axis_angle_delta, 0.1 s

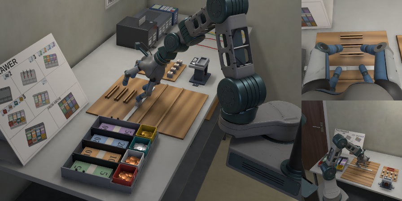R 619 65 75, 57 14 -81, -40 -81 -42, 74, tips 0 -47 158, 47 0 157, 0 46 158, -60 0 157. Camera -261 1213 909, 49 -69 -53, -80 -60 4

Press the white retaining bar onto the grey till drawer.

position: 0.0 0.1 -0.3; rotation: -0.73 -0.68 -0.02 0.5; gripper: 7.4; thumb: 0.0 0.0 0.0; index: 0.0 0.0 0.0; middle: 0.0 0.0 0.0; ring: -0.1 0.0 0.2
